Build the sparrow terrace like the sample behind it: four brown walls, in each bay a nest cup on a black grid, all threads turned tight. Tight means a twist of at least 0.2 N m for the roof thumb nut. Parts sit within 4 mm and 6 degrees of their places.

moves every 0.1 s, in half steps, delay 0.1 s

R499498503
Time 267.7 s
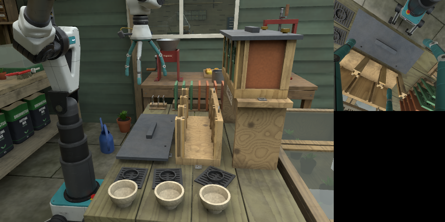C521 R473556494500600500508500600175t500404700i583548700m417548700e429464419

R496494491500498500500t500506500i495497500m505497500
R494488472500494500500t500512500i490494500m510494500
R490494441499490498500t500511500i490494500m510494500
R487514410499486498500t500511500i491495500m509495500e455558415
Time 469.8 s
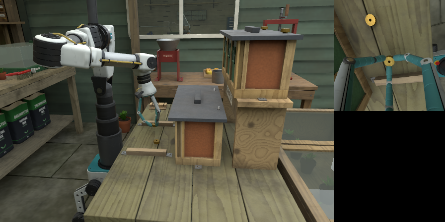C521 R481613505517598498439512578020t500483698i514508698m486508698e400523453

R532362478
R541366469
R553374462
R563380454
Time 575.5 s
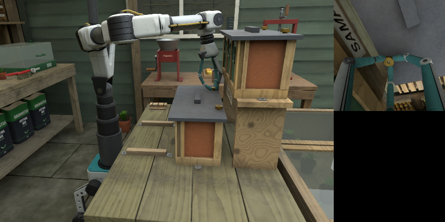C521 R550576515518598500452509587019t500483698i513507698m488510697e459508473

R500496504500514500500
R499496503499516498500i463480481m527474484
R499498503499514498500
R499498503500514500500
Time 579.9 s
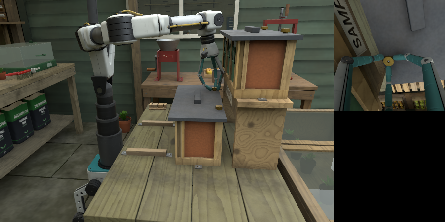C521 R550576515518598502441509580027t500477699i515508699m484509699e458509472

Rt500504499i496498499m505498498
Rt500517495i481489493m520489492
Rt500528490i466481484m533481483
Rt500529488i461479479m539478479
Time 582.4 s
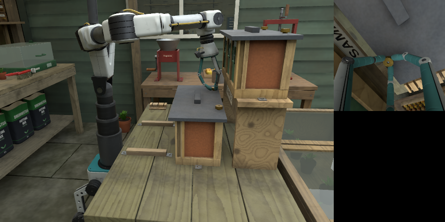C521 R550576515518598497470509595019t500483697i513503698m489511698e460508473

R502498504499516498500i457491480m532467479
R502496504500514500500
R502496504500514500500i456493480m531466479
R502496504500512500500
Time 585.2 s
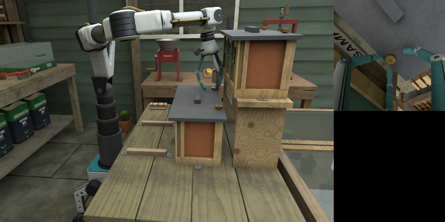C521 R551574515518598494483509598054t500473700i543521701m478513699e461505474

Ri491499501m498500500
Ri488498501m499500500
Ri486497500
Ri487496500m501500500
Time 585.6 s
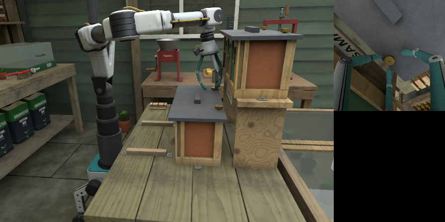C521 R551574515518598494483509598049t500473700i534519701m476513700e461506474

Ri490496500
Ri492497499
R494498502500498500500i495498499
R490494502499496503500i498498499
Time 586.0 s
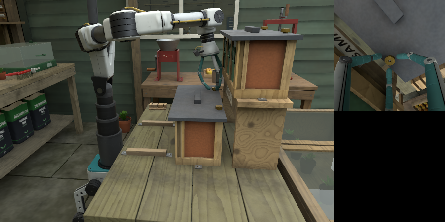C521 R551575515518598494483509598040t500473700i521514700m477513700e461506474

Ri502499500
Ri503500500
hold
hold
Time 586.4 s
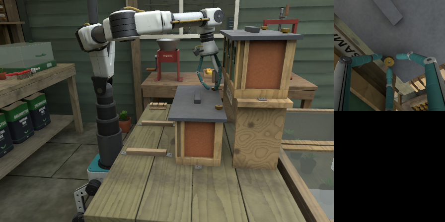C521 R550574515517598494481510598040t500473700i522513700m477513700e461506474

R499500503499484498500i501500500
R500500504501468497500
R499502503501456497500
R499500503501450497500t500503500i497499500m502499500
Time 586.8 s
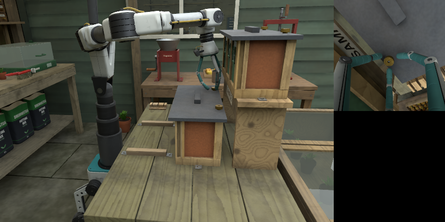C521 R550575515518598495472510595041t500473700i523513700m477513700e460506474

R498500501500446500500t500505499i494497499m506497499
R500500500500448500500t500515495i482490494m518490494
R500502500500460500500t500504499i496497499m504498499
R501502502t500496502i506503502m494503502
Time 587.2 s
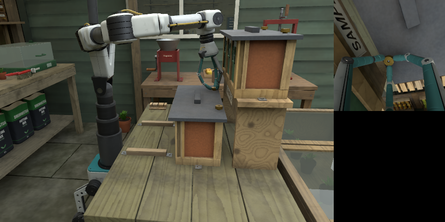C521 R550575515519598501447509584022t500481697i514508697m486509697e458508472

R501502502t500494503i508504503m493504503
Rt500497501i505503501
Rm499500500
Rt500505500i499499501m504498500
Rt500506500i495497501m505497500
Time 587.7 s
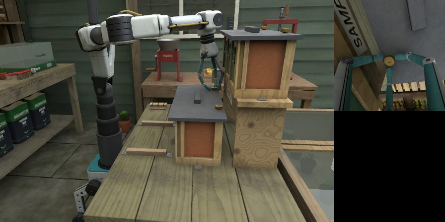C521 R551575515519598502441509580034t500476700i519511699m479512700e458509472

Rt500506500i497498501m505497500
Rt500506499i496498500m505497499
Rt500507498i493496498m507495497
Rt500518493i478487491m522487490
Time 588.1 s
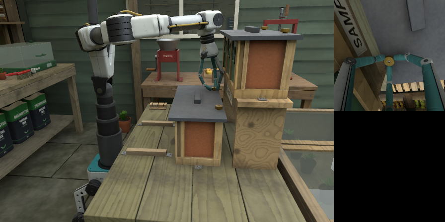C521 R551575515519598502441509580023t500482700i515509699m485509700e458509472

Rt500529487i465479482m535480482
Rt500532486i461477479m539478479
Rm538477479
R498498505499504498500
R498498505499508498500
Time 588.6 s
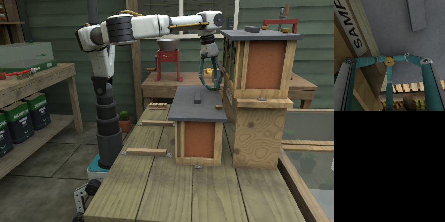C521 R551576515519598502441509580019t500485698i514508698m487509699e458509472

R498498505499512498500
R498498505500514500500
R497498503500514500500
R497498503500514500500
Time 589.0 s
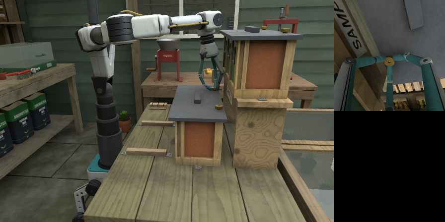C521 R551576515519598501446510584019t500484699i515507698m488509698e458509472

R497498503500514500500
R497498503500514500500i460480480m535476480
R497498503499514498500
R495498504499514498500i459482479m534475480
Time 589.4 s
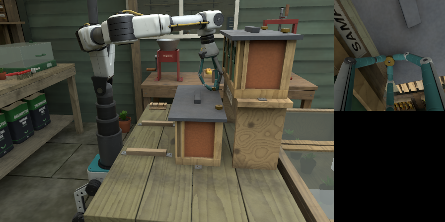C521 R551576515519598500452509587019t500484699i515506698m489510698e459508472

R495498504499514498500
R495498504500514500500
R497498503500516500500i458483480m533473481
R497498503500516500500
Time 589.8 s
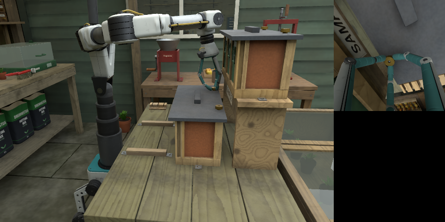C521 R551576515519598498458510590019t500484699i516506698m489510698e459508473

R495498504500516500500i457485480m532472481
R495498504500516500500
R495498504500516500500i455487479m530471481
R495498504499516498500e498492501
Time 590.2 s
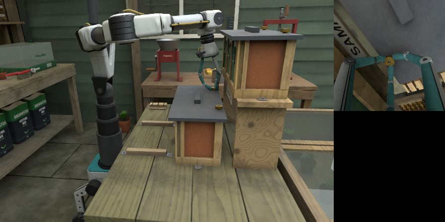C521 R551576515518598497465509593019t500484699i516505698m489511698e460508473

R498496505499514498500t501532487i457488480m532469480
R500496504499514498500
R500496504500514500500t501531487i457490480m532467480
R500496504500516500500
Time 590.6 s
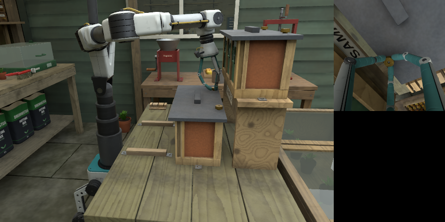C521 R550576515519598495473510596019t500484699i514504698m488511698e460506474

R500496504500516500500t501531487i457491480m531466479
R500496504499514498500
R500496504499510498500t501531487i456493480m530464479
hold
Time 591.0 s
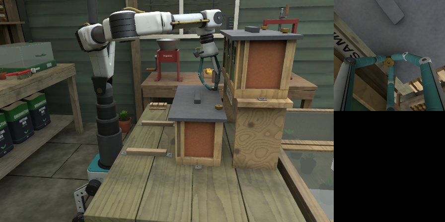C521 R550576515518598494480510597019t500484699i514504698m489512699e461506474

Rt501531487i455494480m529463479
hold
R502496504t501531487i455495480m529461479
hold
